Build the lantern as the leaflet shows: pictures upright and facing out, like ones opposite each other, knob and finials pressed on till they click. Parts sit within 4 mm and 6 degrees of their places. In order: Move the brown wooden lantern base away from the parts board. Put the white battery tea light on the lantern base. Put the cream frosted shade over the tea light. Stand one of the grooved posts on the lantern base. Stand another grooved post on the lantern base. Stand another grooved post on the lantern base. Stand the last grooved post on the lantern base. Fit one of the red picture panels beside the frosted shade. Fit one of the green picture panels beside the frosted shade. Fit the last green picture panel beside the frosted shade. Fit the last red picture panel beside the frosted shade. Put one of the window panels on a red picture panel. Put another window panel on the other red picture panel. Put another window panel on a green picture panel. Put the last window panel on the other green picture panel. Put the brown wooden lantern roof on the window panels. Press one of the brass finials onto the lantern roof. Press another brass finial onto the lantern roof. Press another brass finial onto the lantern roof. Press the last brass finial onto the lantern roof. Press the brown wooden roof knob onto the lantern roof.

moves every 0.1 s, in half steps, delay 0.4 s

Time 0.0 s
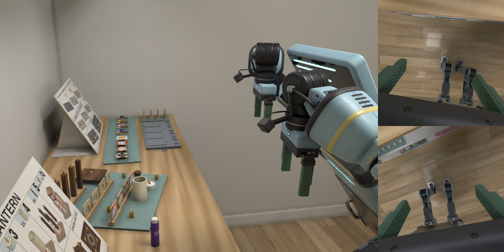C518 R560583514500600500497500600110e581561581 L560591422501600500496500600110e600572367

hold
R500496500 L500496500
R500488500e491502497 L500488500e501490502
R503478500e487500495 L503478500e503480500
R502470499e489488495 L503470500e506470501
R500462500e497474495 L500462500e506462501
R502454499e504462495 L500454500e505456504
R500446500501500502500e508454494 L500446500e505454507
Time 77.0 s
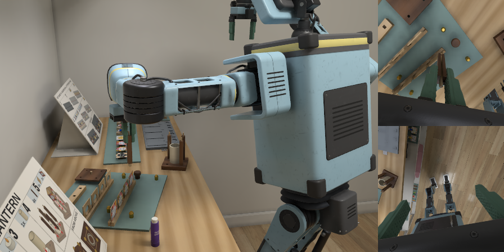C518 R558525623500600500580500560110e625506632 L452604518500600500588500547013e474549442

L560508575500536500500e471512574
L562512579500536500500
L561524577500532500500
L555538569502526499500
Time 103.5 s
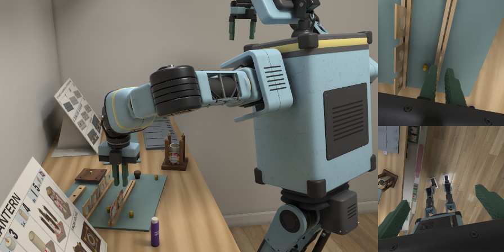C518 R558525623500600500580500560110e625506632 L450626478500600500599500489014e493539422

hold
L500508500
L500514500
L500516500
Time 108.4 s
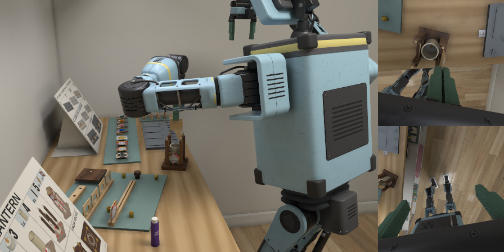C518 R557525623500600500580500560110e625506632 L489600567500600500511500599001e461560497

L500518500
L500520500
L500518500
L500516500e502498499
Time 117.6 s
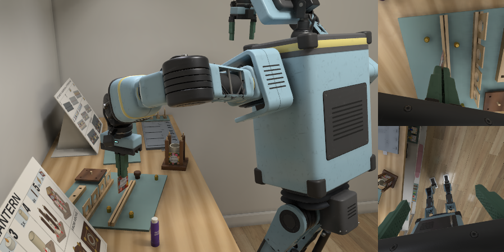C518 R558525623500600500580500560110e625506632 L453615476500600500410500543001e500533419

L515490543500538500500
L514490541500538500500
L513490540500538500500
L514492541500538500500
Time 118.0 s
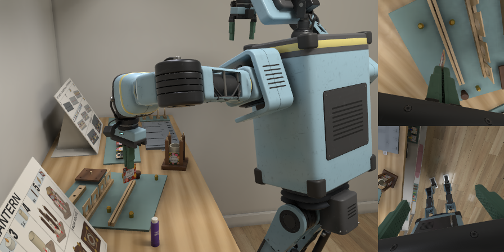C518 R558525623500600500580500560110e625506632 L456613486500600500426500567001e495535422

L514492541500536500500
L513492540500536500500
L512490538500538500500
L512490538500538500500
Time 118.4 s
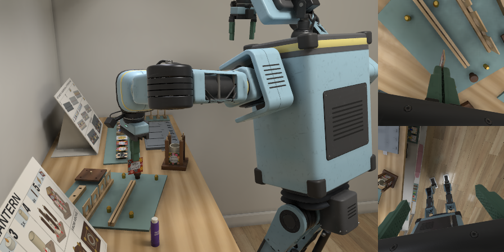C518 R558525623500600500580500560110e625506632 L460610496500600500451500587001e489538426

L513492540500538500500
L513492540500538500500
L514492537500536500500
L512490538500536500500
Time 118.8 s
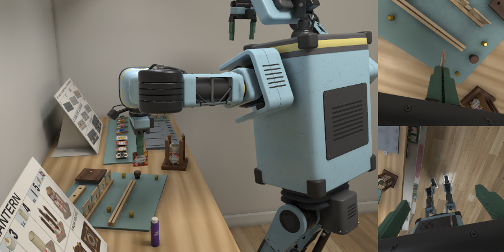C518 R558525623500600500580500560110e625506632 L463608505500600500478500598001e484541431

L512490538500538500500
L513492540500538500500
L513492540500536500500
L513492540500536500500
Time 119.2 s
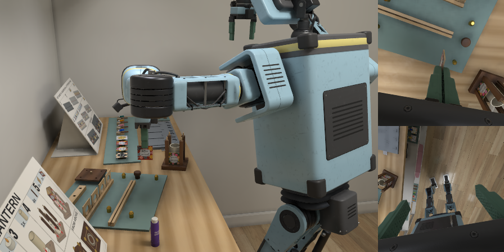C518 R558525623500600500580500560110e625506632 L465607512500600500503500600001e479544435

L513492540500538500500
L515492539498538501500
L513490540498538501500
L514490541500538500500e479512544
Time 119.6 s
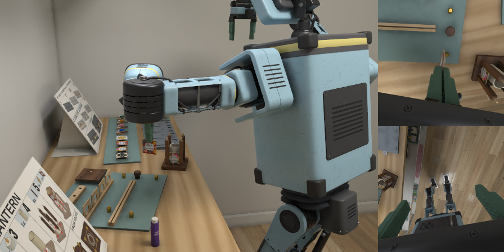C518 R558525623500600500580500560110e625506632 L468604522500600500534500594001e473550444

L514490541500538500500
L514490541500538500500
L515492543500536500500
L515490546500536500500
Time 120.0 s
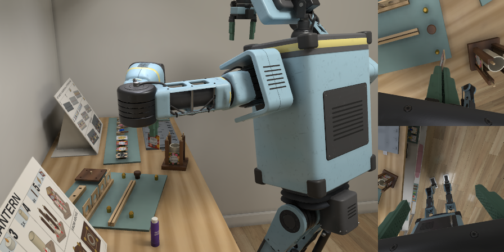C518 R558525623500600500580500560110e625506632 L471603529500600500557500582001e469553451

L515490546500538500500
L516490547500538500500
L517488549500538500500
L517488552500538500500
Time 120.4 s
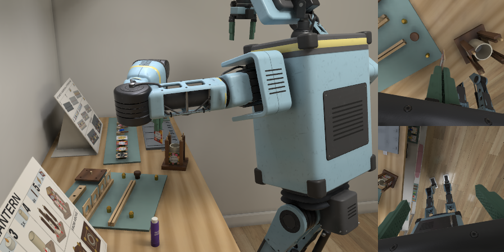C518 R558525623500600500580500560110e625506632 L474601539500600500578500563001e465556461

L519490555501536502500
L519494555501534502500
L515508543500528500500
L509522528500520500500
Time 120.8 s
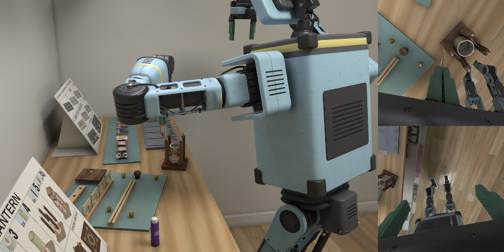C518 R558525623500600500580500560110e625506632 L478598549500600500593500538001e462559474

L504518512500534500500
L500506503500550500500
L499500498500536500500
hold
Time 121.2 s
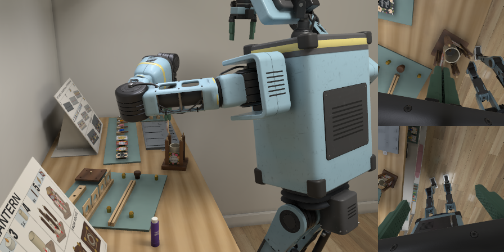C518 R558525623500600500580500560110e625506632 L481599560500600500599500514001e461561488

hold
hold
L500504500497500500500
L498508501
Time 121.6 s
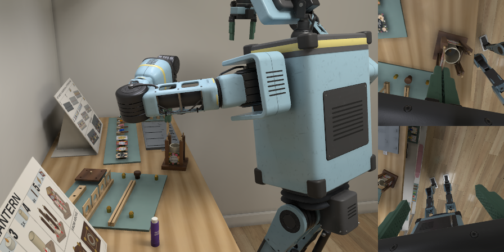C518 R558525623500600500580500560110e625506632 L481600561500600500599500489001e461562488

L500514503497500500500
L500518500
L500518500
L500516500
L500516500e500498497
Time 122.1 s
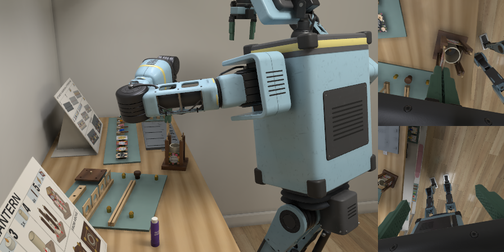C518 R558525623500600500580500560110e625506632 L481601561501600499599499489001e461562488

L500514500
L500508500
hold
hold
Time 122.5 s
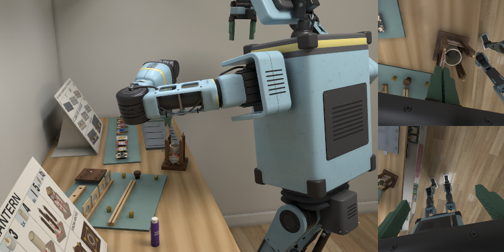C518 R558525623500600500580500560110e625506632 L481605561501600498599499489001e461564488

hold
L500514500
L500532500
L500544500
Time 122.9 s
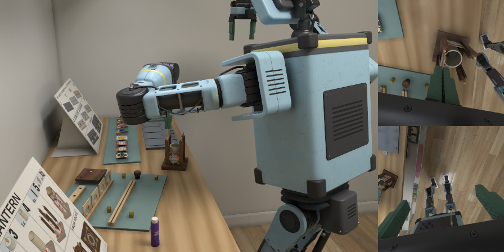C518 R557525623500600500580500560110e625506632 L482607561501600498599499489001e461563488

L498548501
L500552500
L500548500
L500534500
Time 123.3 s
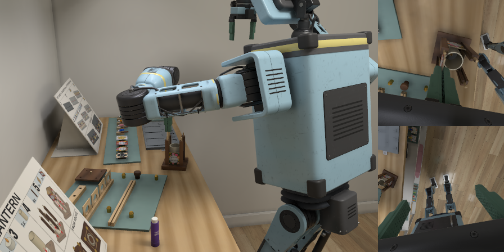C518 R558525623500600500580500560110e625506632 L482611561501600498599499489001e462565488

L500520500
L500508500
hold
hold
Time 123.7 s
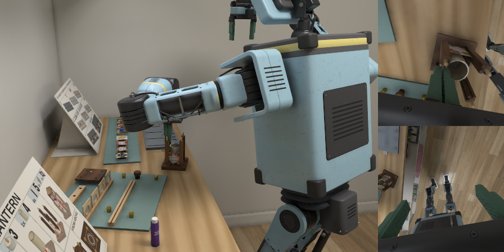C518 R558525623500600500580500560110e625506632 L482622561501600498599499489001e463569487

L500500500500500500510
L500500500500500500509
hold
hold
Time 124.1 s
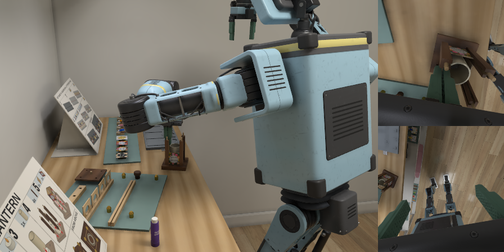C518 R558525623500600500580500560110e625506632 L482624561501600498599499489001e463570487

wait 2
L500480500
L500458500
L500440500
L497434495500500500504
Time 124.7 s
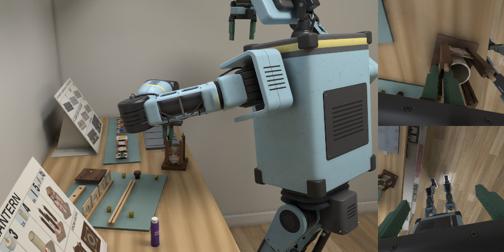C518 R558525623500600500580500560110e625506632 L482624561501600498599499489010e463570487

L476450476
L454474452
L437500434
L427518427
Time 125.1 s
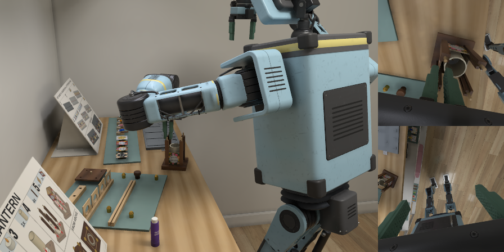C518 R558525623500600500580500560110e625506632 L482616561501600498599499489010e462567487

L425528423502498499500
L426528425
L426528425
L426530425
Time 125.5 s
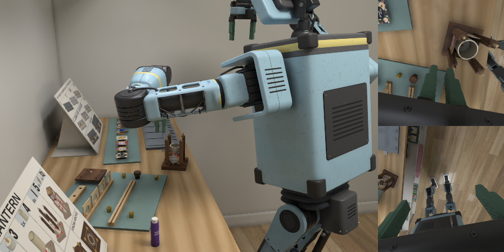C518 R558525623500600500580500560110e625506632 L473609552500600498599499489014e462563476

L425530423501498502500
L426530425
L427530427
L430530432
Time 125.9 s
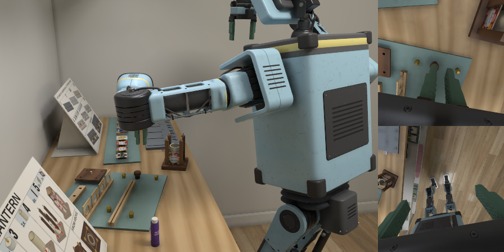C518 R558525623500600500580500560110e625506632 L456615535501600499600499490014e466559459

L450532449
L469530470
L485518486
hold
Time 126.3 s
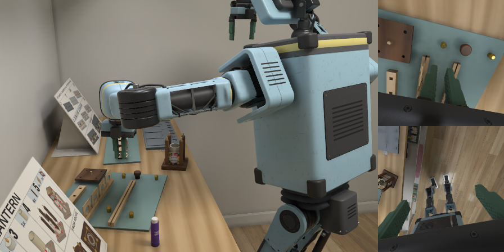C518 R558525623500600500580500560110e625506632 L440622518501600500600499491014e470554449

hold
hold
hold
L501510502
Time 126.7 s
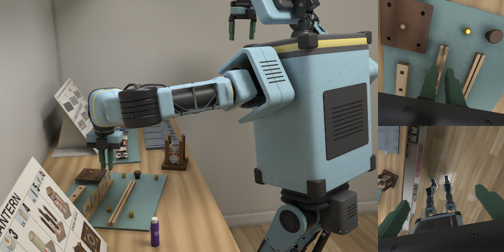C518 R557525623500600500580500560110e625506632 L432628511500600500600499491014e471554447

L502518503
L502524503
L501522502501500502500
L500516500
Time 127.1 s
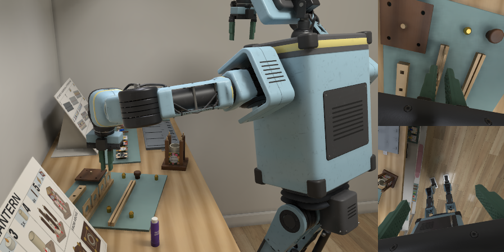C518 R558525623500600500580500560110e625506632 L432628511500600500600500491014e471554447

L500508500
hold
hold
L500500500500500500486
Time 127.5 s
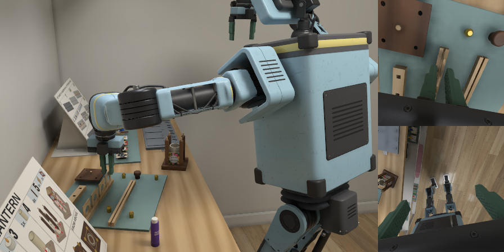C518 R557525623500600500580500560110e625506632 L432632511500600500600500491014e471555448

hold
hold
hold
hold
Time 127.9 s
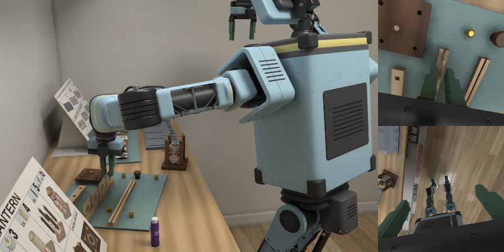C518 R558525623500600500580500560110e625506632 L432633511500600500600500491014e471555448

hold
L500486500
L500470500
L500450500
L504440502
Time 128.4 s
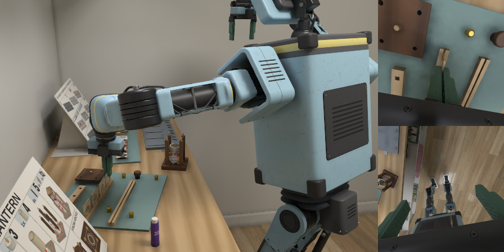C518 R558525623500600500580500560110e625506632 L432633511500600500600500491001e471555448

L524442524
L549452549
L565458565
L572464572e482510534
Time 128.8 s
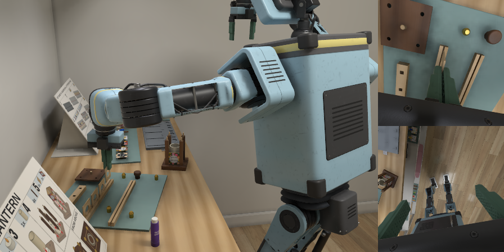C518 R558525623500600500580500560110e625506632 L433624511499600500600501491001e472553446

L574466575
L574464578500502500500
L574466575
L574466575
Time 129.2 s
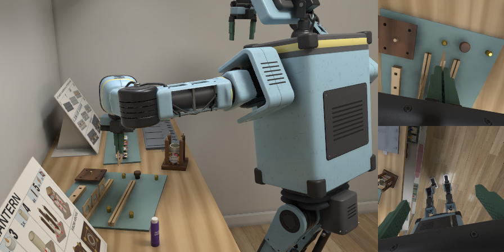C518 R558525623500600500580500560110e625506632 L446614524499600500600501491001e469554450

L574466575
L574464578e481510589
L574468575499502498500e486506592
L568474570e491506589
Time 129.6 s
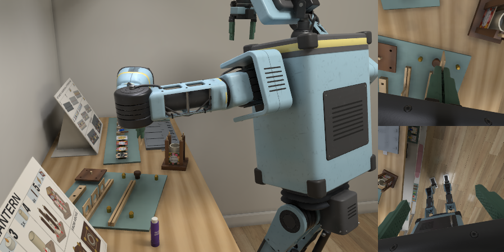C518 R558525623500600500580500560110e625506632 L460607539499600500600501490001e465557460

L549496549
L527516528
L512516511
L504506502
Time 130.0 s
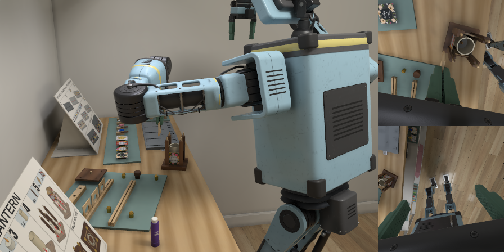C518 R558525623500600500580500560110e625506632 L476600555500600500599500489001e461560479

hold
hold
L498502501502500499500
L498506501
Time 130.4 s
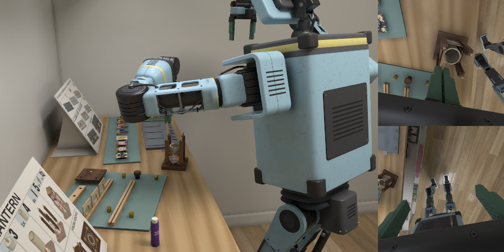C518 R557525623500600500580500560110e625506632 L482602561500600499599500490001e461562488

L499512498502500499500
L500518500
L500520500
L500520500
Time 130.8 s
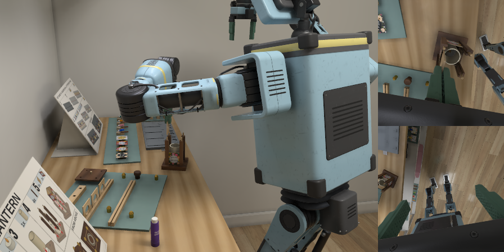C518 R558525623500600500580500560110e625506632 L481602561501600500599499490001e461562488

L500516500
L500512500
L500508500
hold
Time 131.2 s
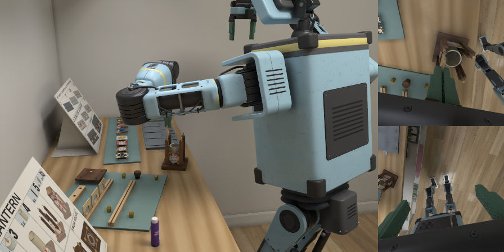C518 R558525623500600500580500560110e625506632 L481606561501600501599499489001e461564487

hold
hold
L500516500
L500532500
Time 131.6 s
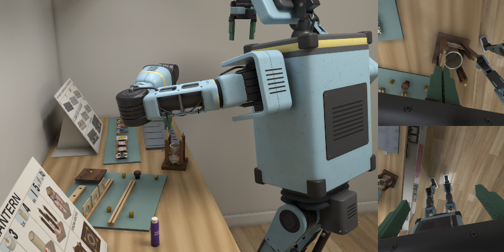C518 R558525623500600500580500560110e625506632 L481608561501600501599499489001e462564487

L500544500
L500546500
L501536502
L501520502
L500508500
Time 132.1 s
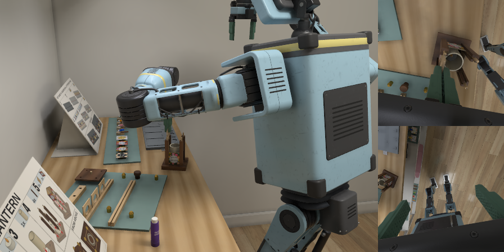C518 R558525623500600500580500560110e625506632 L481612561501600501599499489001e462566486

hold
hold
L500500500
L500500500500500500510
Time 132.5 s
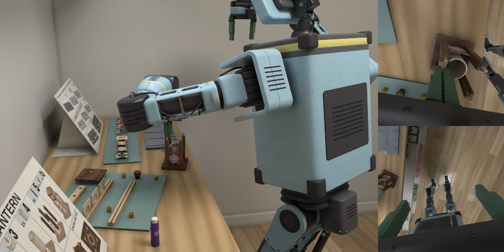C518 R558525623500600500580500560110e625506632 L482619561501600501599499490001e463569486

L500500500500500500509
hold
hold
hold
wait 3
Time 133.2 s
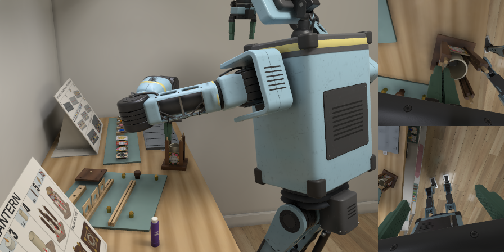C518 R558525623500600500580500560110e625506632 L482619561501600501599499489001e463569486

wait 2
L500486500
L500472500
L500460500
L497456495500500500504
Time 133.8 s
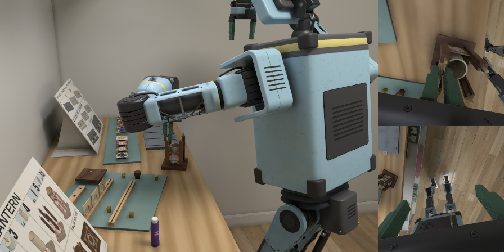C518 R558525623500600500580500560110e625506632 L482619561501600501599499490010e463569486

L481462472
L459474445
L444496427
L437516417
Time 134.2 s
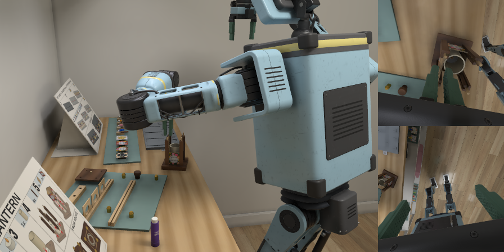C518 R558525623500600500580500560110e625506632 L481613561501600501599499489012e462567486

L435524414
L434524417498498501500
L434526417
L435526414
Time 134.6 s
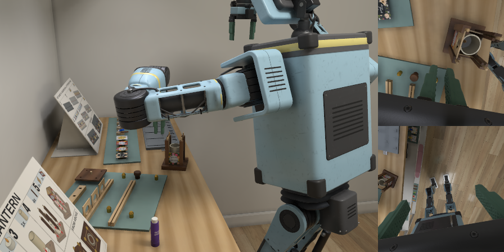C518 R558525623500600500580500560110e625506632 L472609548501600501599499489014e462562474

L435526414
L434526417
L434526417
L436524415
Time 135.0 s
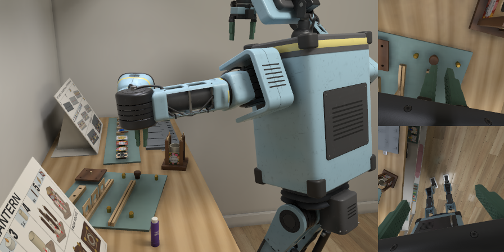C518 R558525623500600500580500560110e625506632 L458615529500600500600500490014e467557455

L437526417500498500500
L438528421
L454530442
L473528465
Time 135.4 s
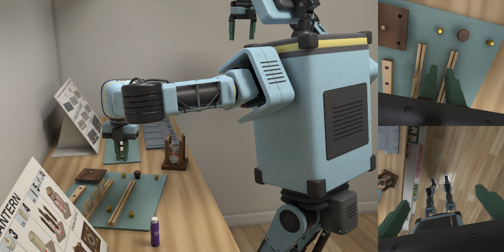C518 R558525623500600500580500560110e625506632 L443621511500600500600500490014e474550443

L487518485
hold
hold
hold
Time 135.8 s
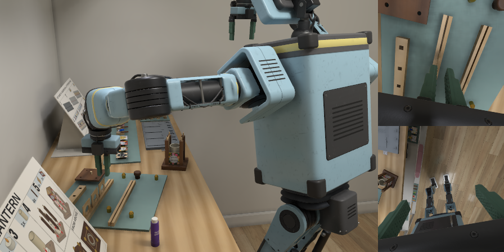C518 R557525623500600500580500560110e625506632 L432627496501600500600499491014e477546438

hold
L500506500
L500514500
L500520500
L500522500
